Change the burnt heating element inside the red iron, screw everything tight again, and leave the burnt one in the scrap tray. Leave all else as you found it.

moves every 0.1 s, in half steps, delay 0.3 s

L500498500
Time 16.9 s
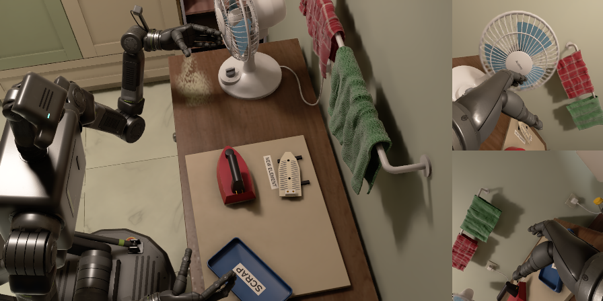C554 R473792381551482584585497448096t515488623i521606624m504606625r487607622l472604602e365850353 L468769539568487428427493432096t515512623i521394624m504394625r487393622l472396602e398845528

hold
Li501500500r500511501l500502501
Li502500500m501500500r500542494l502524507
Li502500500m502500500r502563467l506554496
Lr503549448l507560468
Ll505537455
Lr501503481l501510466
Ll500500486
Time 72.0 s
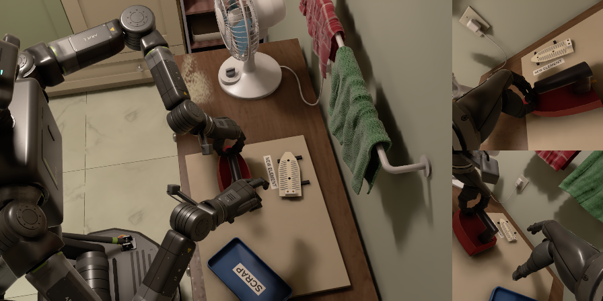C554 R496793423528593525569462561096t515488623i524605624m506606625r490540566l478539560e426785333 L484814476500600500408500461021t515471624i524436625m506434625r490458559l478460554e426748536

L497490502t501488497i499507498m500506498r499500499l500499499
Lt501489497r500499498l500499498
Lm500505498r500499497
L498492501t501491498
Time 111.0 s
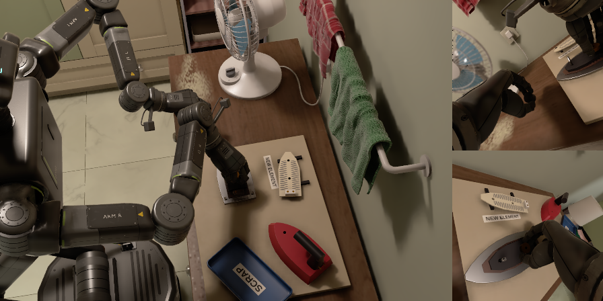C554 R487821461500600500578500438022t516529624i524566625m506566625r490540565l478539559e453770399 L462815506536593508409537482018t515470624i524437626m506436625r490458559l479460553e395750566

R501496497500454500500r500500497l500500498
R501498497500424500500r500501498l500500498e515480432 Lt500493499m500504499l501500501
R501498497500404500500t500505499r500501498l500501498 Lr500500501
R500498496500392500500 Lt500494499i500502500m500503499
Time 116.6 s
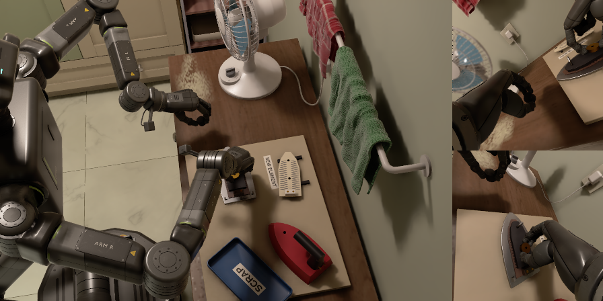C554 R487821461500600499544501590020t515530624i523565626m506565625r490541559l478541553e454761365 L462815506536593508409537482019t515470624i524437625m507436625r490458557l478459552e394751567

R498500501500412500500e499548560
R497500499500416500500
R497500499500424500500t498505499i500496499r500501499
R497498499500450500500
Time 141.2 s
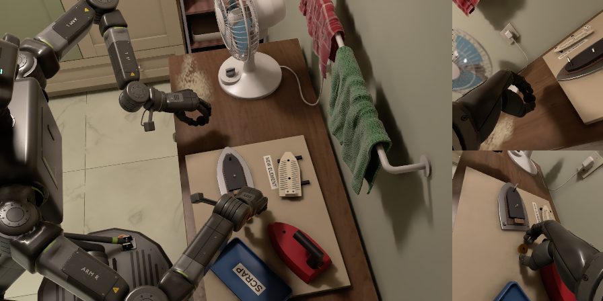C554 R494822431500600499541500591040t515522624i524578625m506575625r490540565l479540559e444764343 L462815506536593508409537482018t515470624i523438625m506435625r490459558l478459553e394750567

R485476552500542500500i500501500 Lt500494499i500502500
R486478553500542500500 Lt500495499
R486482553500542500500 Lt500496499m500502500l500500501
R485486554502542499500e525500564 Lt500497499i499501500
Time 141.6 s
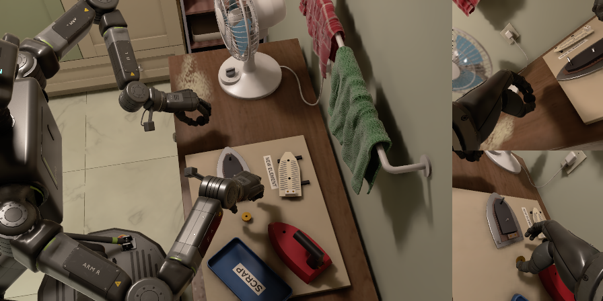C554 R492815439500600500563500578062t515508624i524585625m506585625r490540566l479539560e447762347 L462815506536593508409537482019t515471625i524438625m506435625r490459560l479460554e394750567

R486488556502542499500 Lr499500501l500500501
R485492554500542500500 Lt500498499l500500501
R485496554500542500500 Lm500502499r500500502l500500501
R485502552500538500500 Ll501500501
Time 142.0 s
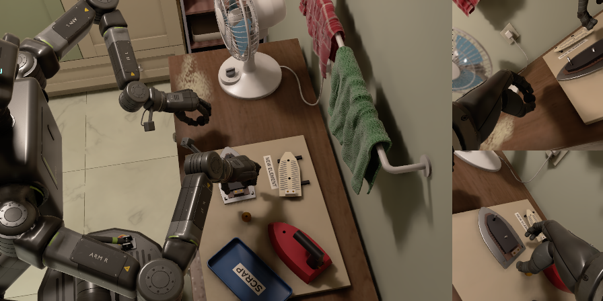C554 R490811450500600500582500557062t515508624i524585625m506585625r490540566l479539560e451762358 L462815506536593508409537482019t515471625i524438626m506435626r490459561l479460555e395750567

R486508545500534500500 Ll501500501
R490512531500526500500 Lt500498500m500501500
Lt500497500
R497502502500504500500
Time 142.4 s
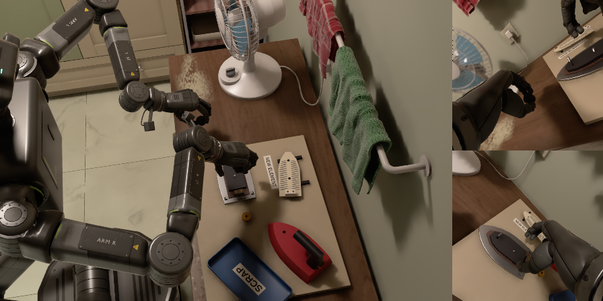C554 R487811461500600500595500531062t515508624i524585625m506586625r490540566l479539560e455764374 L462815506536593508409537482020t515471624i523438626m506435625r490459563l478460556e395750567

hold
Lt500498499
hold
hold
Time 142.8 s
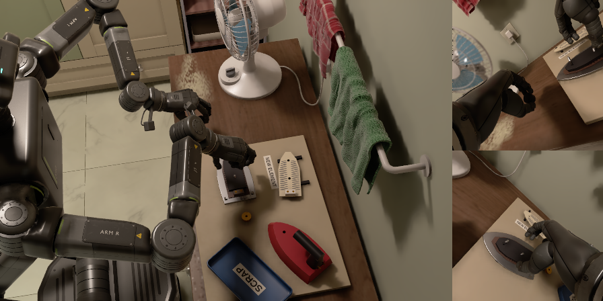C554 R486813465500600500598500520063t515508624i524585625m506586625r490540566l479539560e455765381 L462815506536593508409537482020t515471625i523438626m506435626r490459563l479460557e395750567

Lr500500501l500501501
hold
hold
hold
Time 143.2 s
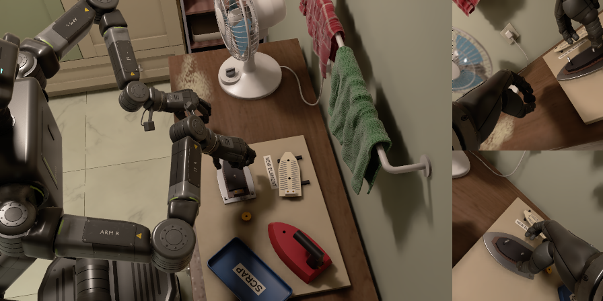C554 R486813465500600500598500520063t515508624i524585625m506586625r490540566l479539560e455765381 L462815506536593508409537482020t515471624i523438626m506435626r490459563l479460557e394751567

R500498496
hold
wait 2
R498514497
R500530496e497510499
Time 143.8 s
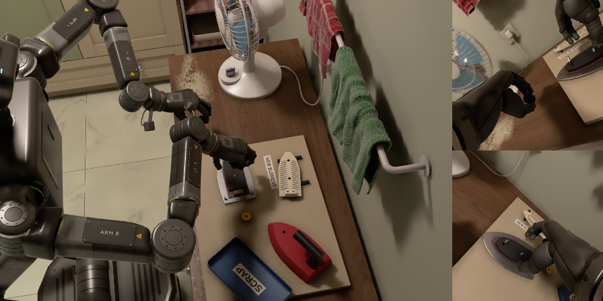C554 R486813465500600500598500520063t515508624i524585625m506586625r490540566l479539560e455765380 L462815506536593508409537482020t515471624i523438626m506435626r490459564l479461558e394751567

R500540496e497514499
R499538498t500503500i500496500m500497500
R497534499t500505500i500494500m500495500
R497524499t500505500m500495500
R499512498t500505500i500495500m500495500
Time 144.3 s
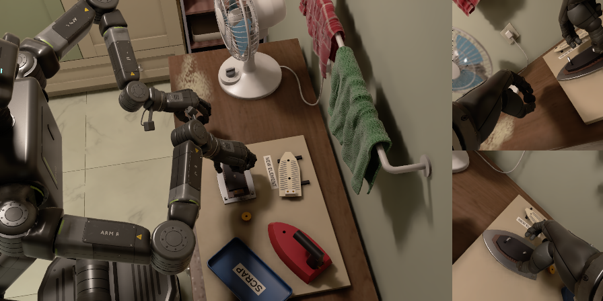C554 R487818465500600500598500520063t515508624i524585625m506586625r490540566l479539560e455767380 L462815506536593508409537482020t515471624i523438626m506435626r490459564l479461558e394751567

Rt500504500i500495500m500495500
Rt500504500i500495500m500495500
Rt500499500i500499500m500495500
Rt500502500i500499500m500499500
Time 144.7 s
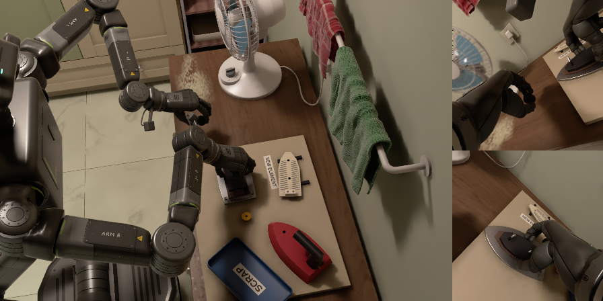C554 R486823465500600500598500520051t515513624i524579625m506580625r490540566l479539560e454770381 L462815506536593508409537482020t515471624i523438626m506435626r490459564l479461558e394751567

Rt501508499i500497500m500497499r500500498l500501498
Rt501514498i499494499m500496498r500500497l501500497
Rt501514498m500494498l501500497
Rt501515498i499492499m500493498r500500497l501500497
R499488498r500500497
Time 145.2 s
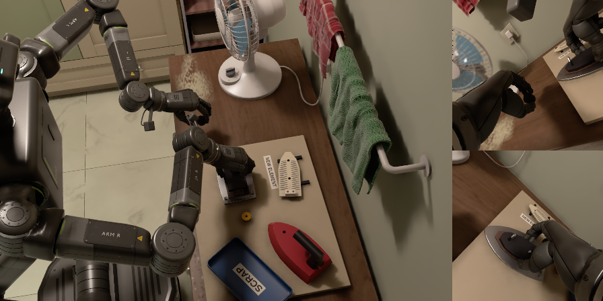C554 R486823465500600500598500520047t515514624i524576625m506576626r490540566l479539559e454770381 L462815506536593508409537482020t515471624i523438626m506435626r490459564l479461558e394751567

R499474498r500500497l500500498
R499458498r500500497l500500498
R499450498
R498444497r500501497l500501498
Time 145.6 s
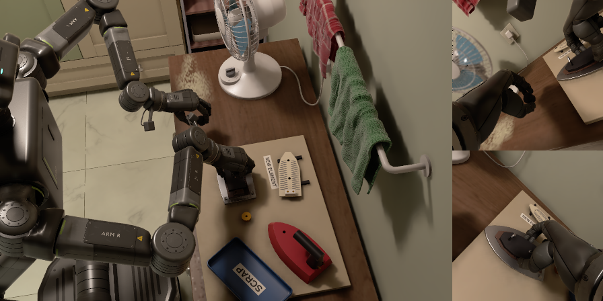C554 R486823465500600499598500520045t515516624i524576625m506576625r490540562l479539555e454770381 L462815506536593508409537482020t515471624i523438626m506435626r490459564l479461558e394751567

R496444493e506470494
R487450477500496500500e504472475
R474464450500490500500t500514498m500493499r499501499l500501499e498480444
R460488424500486500500t500507499i500495500m500494500e489494415
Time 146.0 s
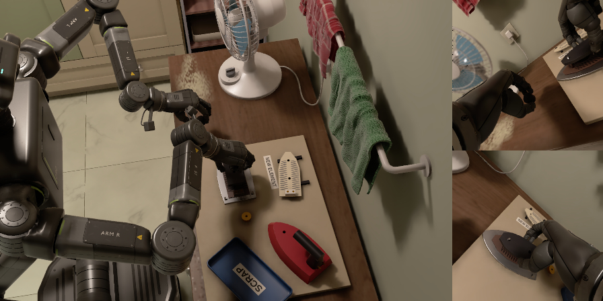C554 R486815465500600500598500520045t515516624i524576625m506576625r491540558l479540553e455767380 L462815506536593508409537482020t515471624i523438626m506435626r490459564l479461558e394751567

R453506407500482500500t499495502i501501501m500501502r500499509l500498508e477504398
R464512431t499497502i501498501m500498502e480504424
R482506469498494501500t499499502i501497501m500497501
R496500497t500503500i500495500m500495500
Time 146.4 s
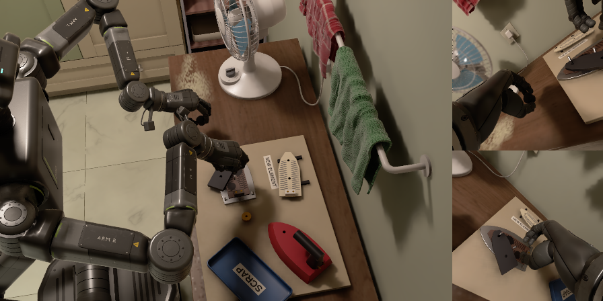C554 R482808457501600500597499525022t516531622i523568624m506568624r490542557l478541552e455762370 L462815506536593508409537482020t515471624i523438626m506435626r490459564l479461558e395751567

Rt500505500i500494500m500494500
Rt500505500i500494500m500495500
Ri500494500m500495500
Rt500504500i500494500m500495500
